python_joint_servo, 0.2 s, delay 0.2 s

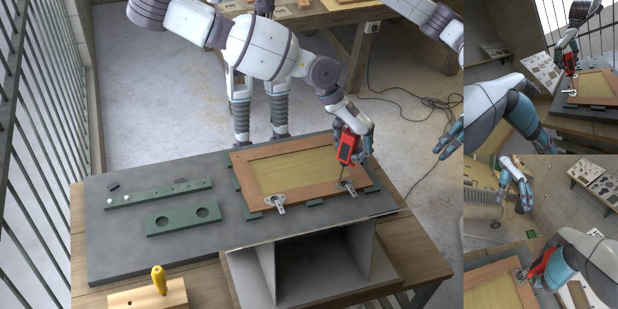R joints 117 33 -118 109 67 -40 53, 672 21 214, 1 0 -100, 80 60 1, 36, tips 25 29 153, 28 86 154, 5 86 154. L joints 52 53 -34 83 111 -68 -43, 712 318 191, -4 -42 -91, -55 76 -33, 119, tips 21 14 152, 30 -130 154, 6 -130 154. Torso joints 556. Base. Camera 1407 -522 1078, -67 18 -72, 26 96 0
right.servo_j([2.040, 0.570, -2.060, 1.895, 1.165, -0.702, 0.927])
right.gripper.move(0.036)
right.move_thumb(0.025, 0.029, 0.153)
right.move_index(0.028, 0.086, 0.154)
right.move_middle(0.005, 0.086, 0.154)
left.servo_j([0.915, 0.926, -0.585, 1.446, 1.937, -1.185, -0.755])
left.gripper.move(0.119)
left.move_thumb(0.021, 0.014, 0.152)
left.move_index(0.030, -0.130, 0.154)
left.move_middle(0.006, -0.130, 0.154)
torso.move(0.556)
base.move(0.000, 0.000, 0.000)

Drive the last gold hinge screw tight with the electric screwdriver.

right.servo_j([2.049, 0.544, -2.028, 1.907, 1.122, -0.799, 1.087])
right.gripper.move(0.021)
right.move_thumb(0.023, 0.055, 0.146)
right.move_index(0.029, 0.068, 0.149)
right.move_middle(0.006, 0.078, 0.151)
left.servo_j([0.915, 0.925, -0.585, 1.445, 1.938, -1.186, -0.756])
left.move_thumb(0.021, 0.013, 0.152)
